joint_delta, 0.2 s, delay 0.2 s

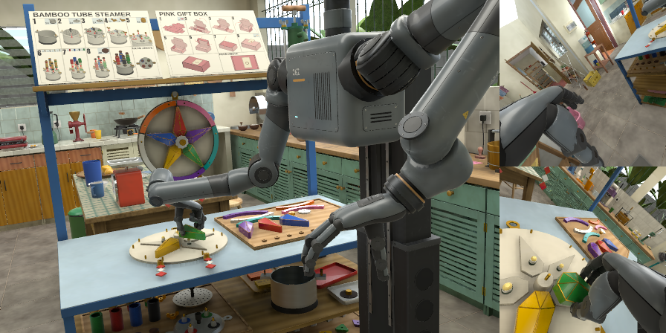R joints 7 13 27 73 -19 -110 130, 311 -556 895, 0 0 -100, -95 -31 0, 41, tips 16 17 123, 26 76 124, 6 73 124, -13 42 57. L joints 48 134 -97 134 -159 -17 -123, 300 368 1083, 18 -10 -98, -86 47 -20, 96, tips 17 13 122, 29 -106 123, 6 -107 125, -18 -107 121. Torso joints 852. Base. Camera 698 952 1381, -38 -91 -18, -92 40 -7

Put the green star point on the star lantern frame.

R490500489485500533489485t502518497i499489498m500493498r500499500 L500499501500500501501500
